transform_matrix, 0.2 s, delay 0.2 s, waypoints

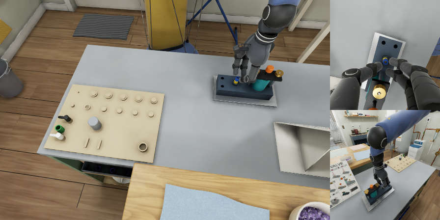R 824 45 106, -3 -5 -100, -98 18 2, 12, tips 0 -18 176, 15 20 178, -15 13 177. Base. Camera 1214 -357 704, -47 11 -88, 26 96 -2
matrix: -0.177 -0.984 -0.029 0.824 -0.983 0.178 -0.047 0.045 0.051 0.020 -0.998 0.106; gripper: 0.012; thumb: 0.000 -0.018 0.176; index: 0.015 0.020 0.178; middle: -0.015 0.013 0.177
base: 0.000 0.000 0.000

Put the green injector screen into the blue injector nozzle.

matrix: -0.177 -0.984 -0.024 0.821 -0.983 0.178 -0.042 0.035 0.046 0.017 -0.999 0.176; gripper: 0.030; thumb: 0.000 -0.027 0.177; index: 0.015 0.026 0.178; middle: -0.015 0.025 0.178
